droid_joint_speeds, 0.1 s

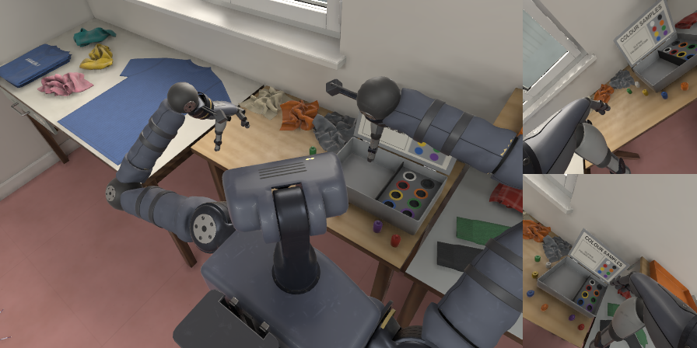R joints 128 13 -84 100 -88 96 -93, 439 40 402, 0 0 -100, 100 0 0, 96, tips 15 -12 123, 21 106 124, 4 106 125, -13 107 122, -28 104 102. L joints -45 72 90 128 93 -98 20, 328 443 303, 0 0 -100, -100 0 0, 96, tips 15 12 123, 24 -106 124, 6 -106 125, -10 -40 66, -21 -39 59. Torso joints 603. Base. Camera -165 -187 1006, 45 49 -75, 64 -76 -11

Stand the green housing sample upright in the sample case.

[-0.01, 0.09, 0.01, 0.08, 0.00, 0.00, -0.01, 0.00, 0.000, 0.000, 0.000, 0.000, 0.000, 0.000, 0.000, 0.000, 0.000, 0.000, 0.000, 0.000, 0.000, 0.000, 0.000, -0.03, 0.14, -0.11, -0.05, -0.07, 0.12, 0.08, 0.00, 0.000, 0.000, 0.000, 0.007, 0.013, 0.001, 0.000, 0.012, 0.000, 0.000, 0.000, 0.000, 0.000, 0.000, 0.000, 0.000, 0.000, 0.000, 0.00]
